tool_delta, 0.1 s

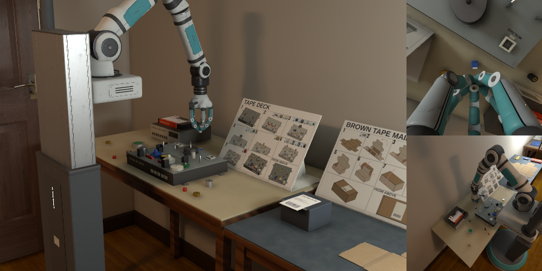R -12 554 2175, 0 100 0, -26 0 97, 11, tips 0 -13 146, 12 -5 146, 8 11 147, -8 11 146, -12 -4 146. Base. Camera 1484, 0 26 96, 100 0 0

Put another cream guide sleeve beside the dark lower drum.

R544477500500500496489t500508496i489504494m493489493r506489493l513505493
